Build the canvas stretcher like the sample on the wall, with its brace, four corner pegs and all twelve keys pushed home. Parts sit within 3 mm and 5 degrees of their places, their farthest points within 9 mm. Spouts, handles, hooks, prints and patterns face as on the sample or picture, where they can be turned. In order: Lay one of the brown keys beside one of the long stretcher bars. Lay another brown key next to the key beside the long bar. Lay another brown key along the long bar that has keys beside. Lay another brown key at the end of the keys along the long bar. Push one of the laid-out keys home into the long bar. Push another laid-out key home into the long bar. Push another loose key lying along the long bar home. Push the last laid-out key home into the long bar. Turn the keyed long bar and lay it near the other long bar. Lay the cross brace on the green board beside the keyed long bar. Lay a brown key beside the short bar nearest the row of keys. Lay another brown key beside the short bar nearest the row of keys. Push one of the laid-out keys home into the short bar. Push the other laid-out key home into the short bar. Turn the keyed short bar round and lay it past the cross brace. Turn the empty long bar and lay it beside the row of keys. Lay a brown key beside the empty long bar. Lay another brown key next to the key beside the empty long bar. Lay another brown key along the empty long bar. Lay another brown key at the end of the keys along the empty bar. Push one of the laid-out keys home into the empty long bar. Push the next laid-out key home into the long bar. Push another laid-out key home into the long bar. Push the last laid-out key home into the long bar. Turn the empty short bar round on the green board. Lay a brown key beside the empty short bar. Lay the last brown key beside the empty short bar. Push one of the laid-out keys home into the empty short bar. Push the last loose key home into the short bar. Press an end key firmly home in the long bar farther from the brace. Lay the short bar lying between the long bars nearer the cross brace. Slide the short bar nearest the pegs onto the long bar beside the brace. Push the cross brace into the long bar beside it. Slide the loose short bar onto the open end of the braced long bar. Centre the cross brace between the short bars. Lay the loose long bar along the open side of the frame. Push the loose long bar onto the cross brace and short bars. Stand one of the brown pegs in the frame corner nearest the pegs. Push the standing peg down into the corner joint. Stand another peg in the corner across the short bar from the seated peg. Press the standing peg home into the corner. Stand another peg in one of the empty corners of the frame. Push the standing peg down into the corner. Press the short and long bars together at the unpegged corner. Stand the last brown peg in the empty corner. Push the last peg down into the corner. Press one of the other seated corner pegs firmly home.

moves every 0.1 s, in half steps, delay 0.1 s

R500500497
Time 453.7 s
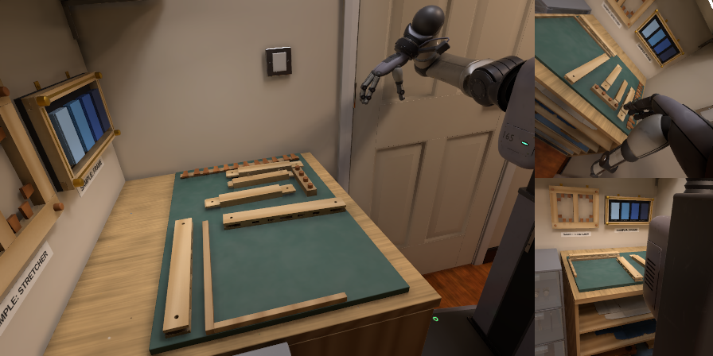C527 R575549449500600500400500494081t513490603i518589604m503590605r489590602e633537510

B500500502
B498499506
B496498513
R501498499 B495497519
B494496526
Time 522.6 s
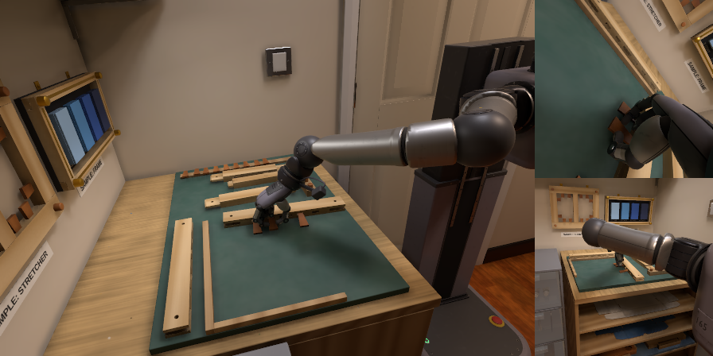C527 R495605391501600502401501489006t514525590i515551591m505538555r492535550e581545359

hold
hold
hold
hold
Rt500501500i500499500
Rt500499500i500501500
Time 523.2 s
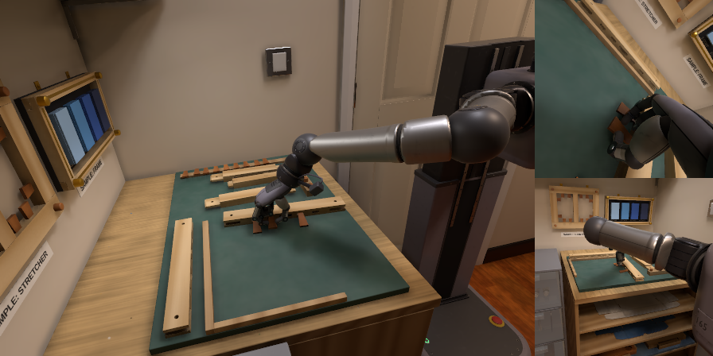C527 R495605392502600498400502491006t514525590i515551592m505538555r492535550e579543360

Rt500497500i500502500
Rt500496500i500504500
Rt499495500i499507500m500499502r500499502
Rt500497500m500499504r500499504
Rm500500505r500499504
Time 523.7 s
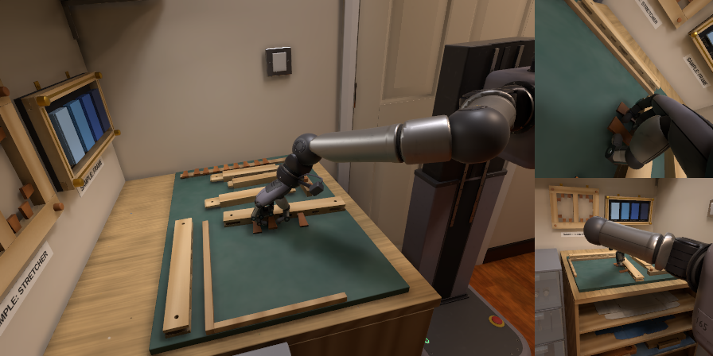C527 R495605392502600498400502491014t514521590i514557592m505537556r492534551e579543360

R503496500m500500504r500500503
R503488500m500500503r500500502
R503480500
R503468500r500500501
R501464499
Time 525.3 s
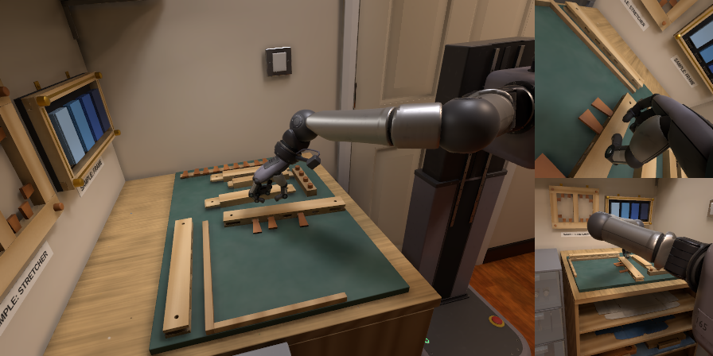C527 R494594403502600498401502490013t514522590i514557591m505537562r492534555e576540363

R496498644501494501500t500500501
R497498646501494501500
R497498646501494501500
R497498646
R497500646501496501500t500500499
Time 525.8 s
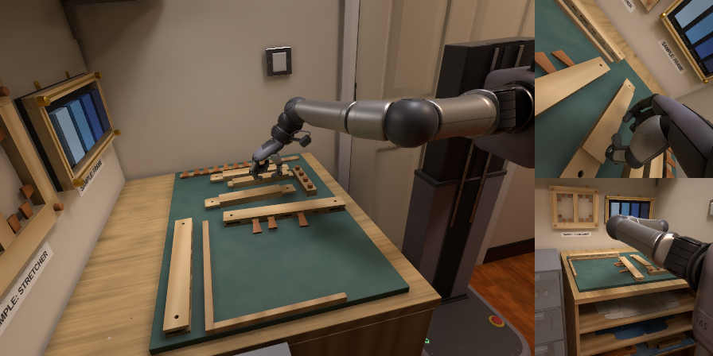C527 R493593435501600499401501485013t514522591i514557592m505537562r492534556e560544383

R497500646501494501500
R497498646501494501500
R497498646501494501500
R499498642
R497500634501496501500
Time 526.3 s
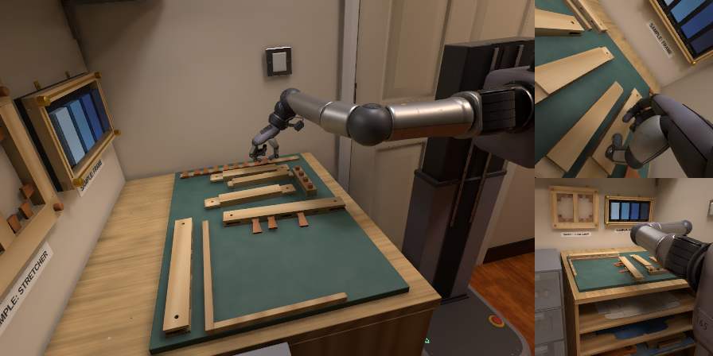C527 R491594465501600499402501481012t514522590i514557592m505537562r492534556e552553409

R500510610501496501500
R502522582
R502534550
R502538526
R501530510
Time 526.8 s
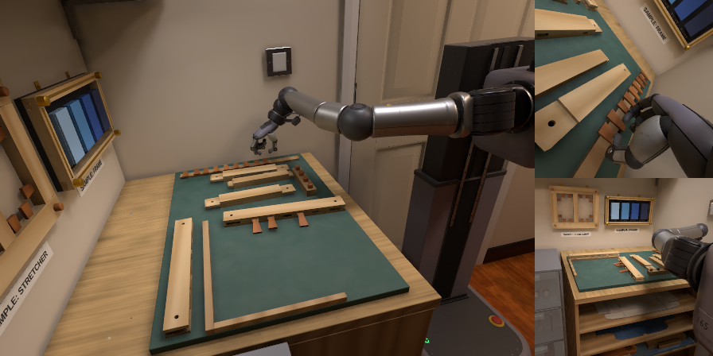C527 R491598481500600500402500480012t514522590i514557592m505537562r492534556e553557427

hold
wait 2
R503498497
hold
R502502496
R502512493
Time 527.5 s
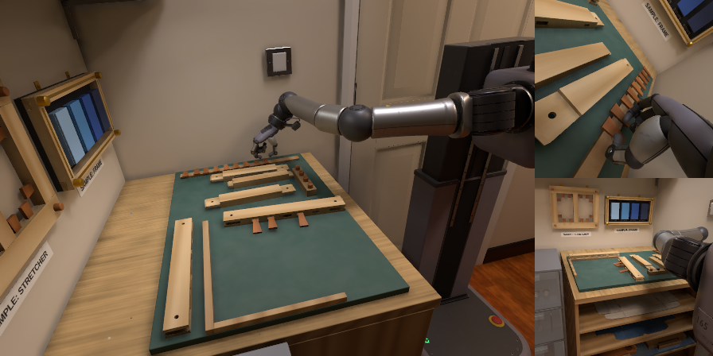C527 R491601482500600500402500480012t514522590i514557592m505537562r492534556e553558427

R502518490
R503520492
R503516494
hold
hold
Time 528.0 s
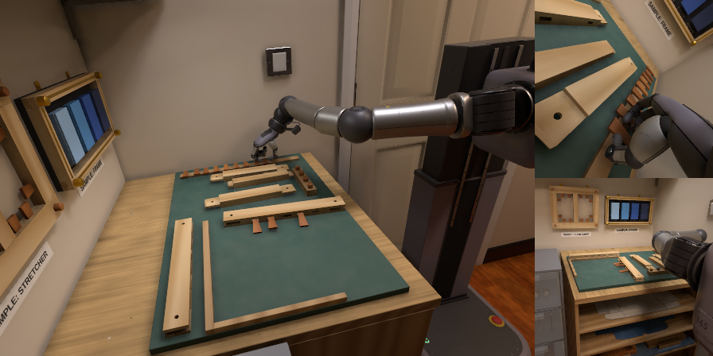C527 R491604481500600500402500480012t514522590i514557592m505537562r492534556e553558426

R501502499
Rt500505500i500494499
hold
Ri500495500
R503498500t500499500i500497500
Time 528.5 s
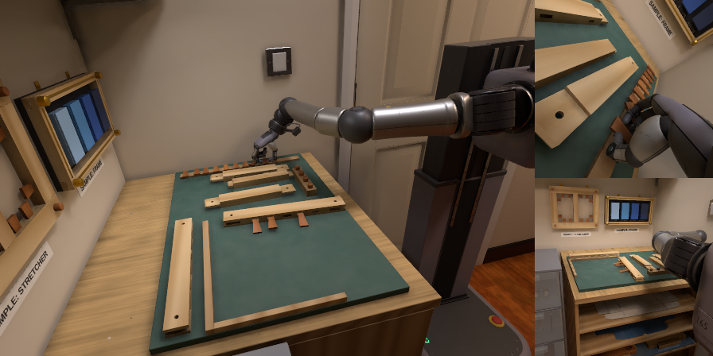C527 R491605481500600500402500480007t514525590i515553592m506537562r492534556e553558426

Rt500499499i500498499r500500499
Rt500501499i500497498m500500498r500500497
Rt501503499i501497499m500500497
hold
Rm500500497r500500498
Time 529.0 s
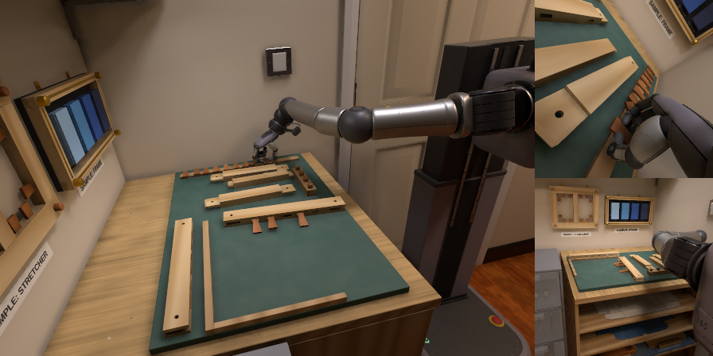C527 R491605481500600500402500480007t514525590i515551591m506537560r492534554e553558426

Rt500503499i500497499r500500498
Rm500500498r500500498
Rm500500498r500501498
R501496499
R501478499
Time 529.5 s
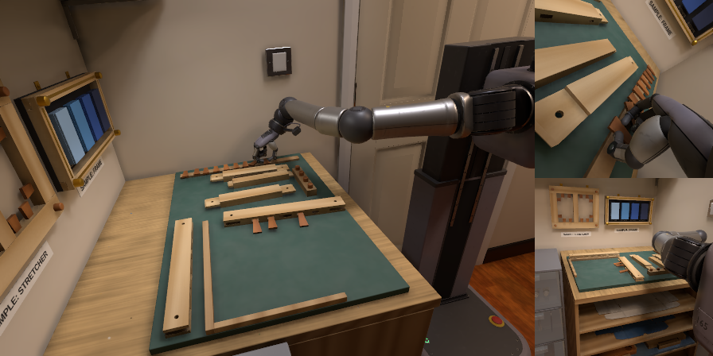C527 R491605481500600500402500480006t514525590i515551591m506537556r492534550e553558426

R503456494e500494492
R513438469e496488460
R524434440501502501500
R534450407
R543472386500504500500
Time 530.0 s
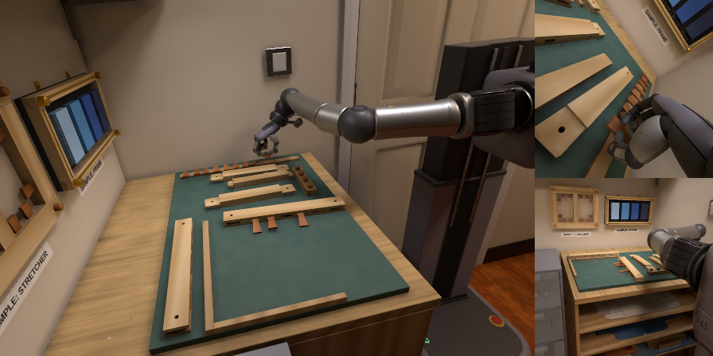C527 R493595474499600501402500481006t514526590i515551592m506537556r492535550e552555416

R549488372
R551496368499504499500
R552498367
R552500367499504499500
R553500368
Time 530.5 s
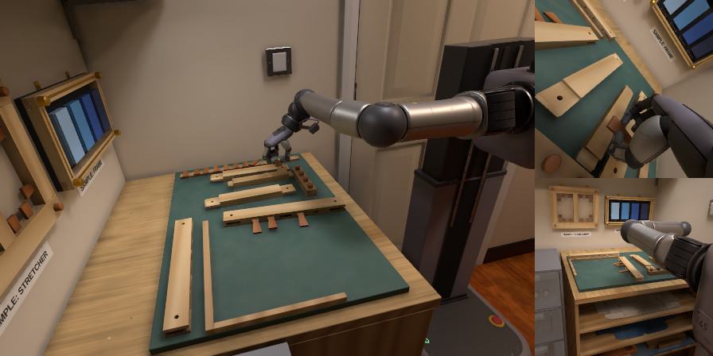C527 R503594448499600500401499483006t514526590i515551592m506537556r492535550e558546388

R552500367
R551498368501502499500
R551498368501504499500
R552498370
R552498370500504500500
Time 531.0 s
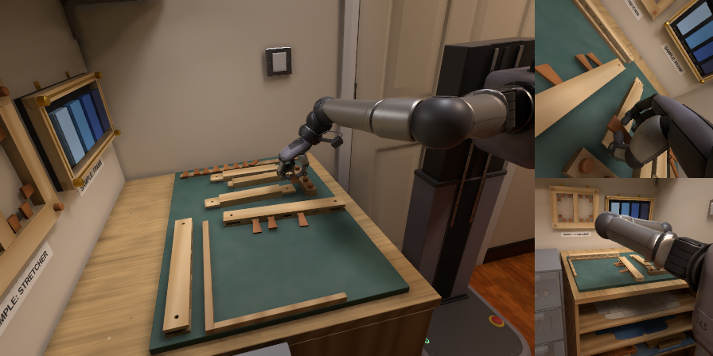C527 R512594421499600501401500485006t514526590i515551592m506537556r492535550e575539365

R550498371
R547500374499504499500
R542506389
R536514411
R526528439
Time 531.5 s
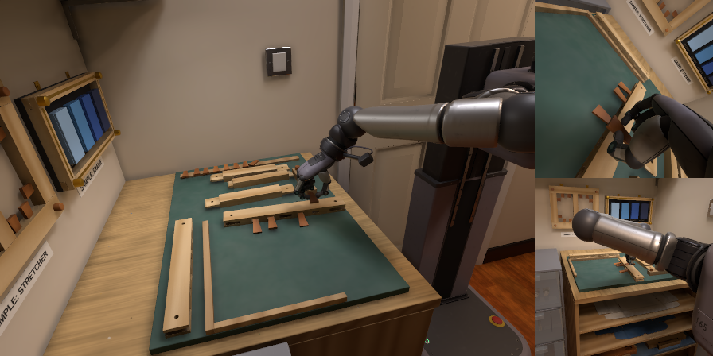C527 R521595397500600500401500488006t514526590i515551592m506537556r492535550e596537352

R516542464
R508548482
R505546493
R501532499
hold
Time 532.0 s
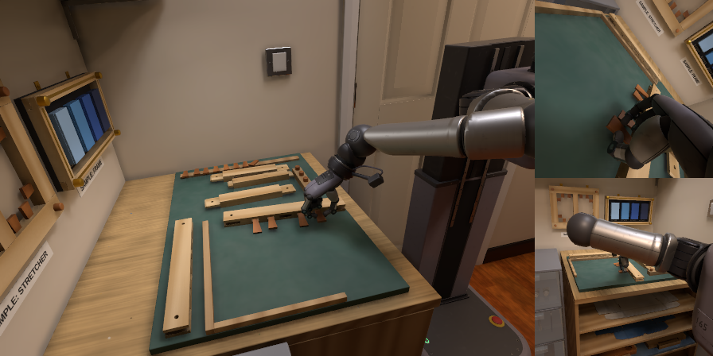C527 R523603392500600500401500488006t514526590i515551592m506537556r492535550e600539350

hold
hold
hold
R502500509497500503500
R501502516493498504500
R500502518
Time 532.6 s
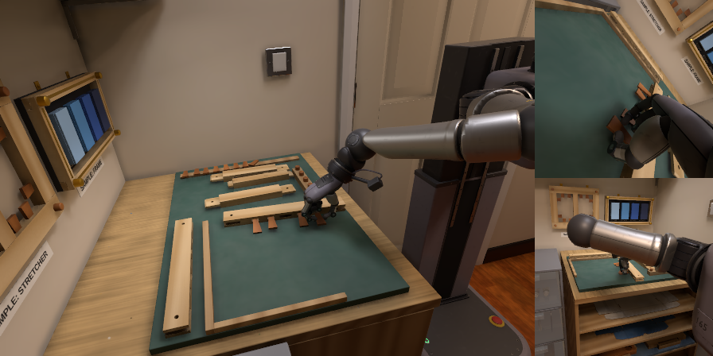C527 R523604393499600499401499487006t514526590i515551592m506537556r492535550e598540350

R499500520
R499498517
R501498516
hold
hold
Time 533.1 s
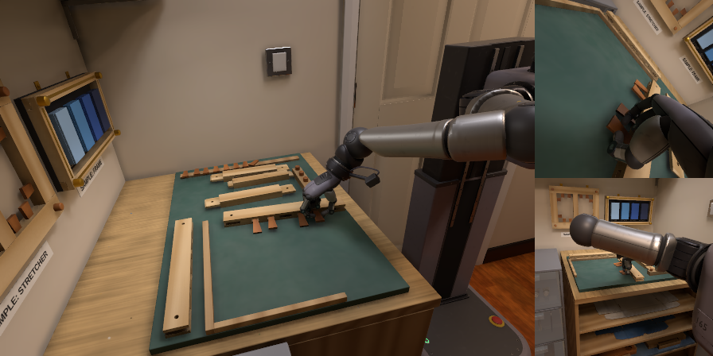C527 R523604396499600497401498487006t514526590i515551592m506537556r492535550e595540352

hold
hold
R501498501t500502500
Rt500501500i500499500
Rt500499500i500501500
Rt500498500i500503500
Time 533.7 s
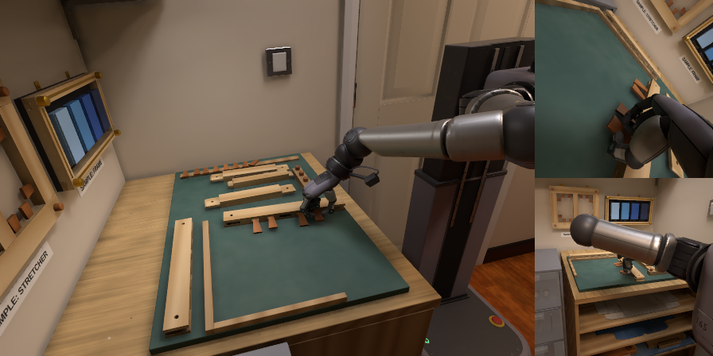C527 R523604396499600497401498487006t514525590i515551592m506537556r492535550e595540352

Rt500496500i500504500
Rt500495500i499507500m500500503r500499502
Ri499506500m500500505r500499504
Rm500500505r500499504
R503496500r500500503
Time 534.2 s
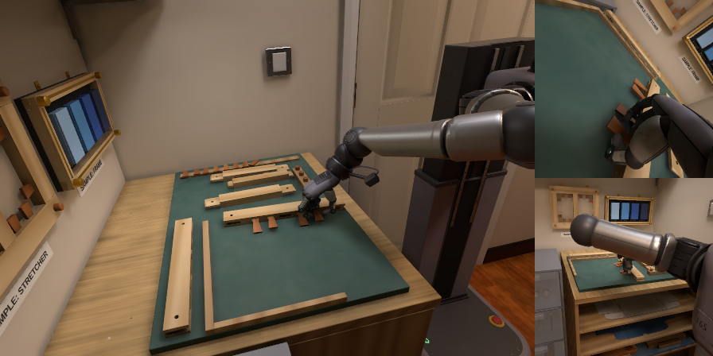C527 R523604396498600497401498487015t514520590i514558592m506536559r492534553e595540352

R503488500m500500502
R500478500r500500501
R496460498
R486448496t500501500
R464460490504500499500t500503500i501497499m500500499
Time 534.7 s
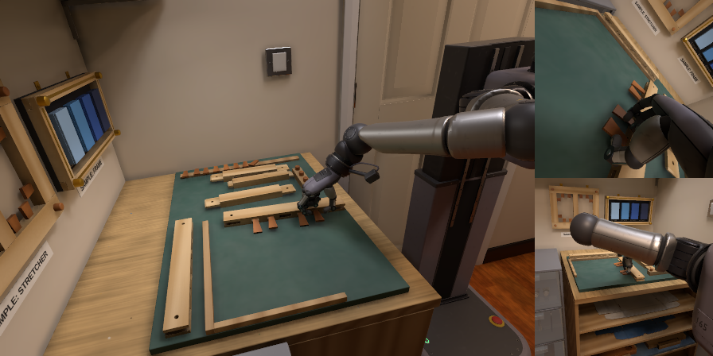C527 R522600396499600497401498487015t514520590i514559592m506536562r492534555e595539352

R446482485506500497500t500502500i500498500m500500501e480508507
R450512486506502497500t500502500i500498500m499500500
R468528491504500499500t500499500i500501500m500500501
R488526495t500500501i500500501
R499516499i500500501
